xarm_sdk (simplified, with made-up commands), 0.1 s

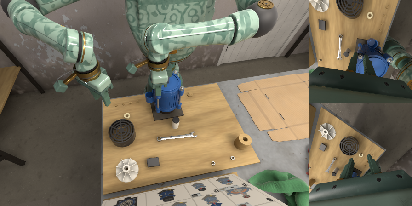R 444 -279 1034, 0 1 -100, -61 -79 0, 40. L 404 -83 1017, 0 -1 -100, -100 -5 0, 19. Base. Camera 800 -112 1483, -59 2 -81, 7 100 -2
right.set_servo_cartesian([444.4, -279.3, 1034.3, -179.8, 0.3, -37.6])
right.set_gripper_position(310)
left.set_servo_cartesian([404.3, -82.6, 1017.1, 179.9, -0.3, -87.2])
left.set_gripper_position(146)
base.move(0.0, 0.0, 0.0)

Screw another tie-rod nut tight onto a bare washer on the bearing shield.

right.set_servo_cartesian([444.3, -279.3, 1034.2, -179.8, 0.3, -37.6])
left.set_servo_cartesian([404.2, -82.4, 1016.6, 179.9, -0.3, -87.2])
left.set_gripper_position(18)
base.move(0.1, -0.1, 0.0)
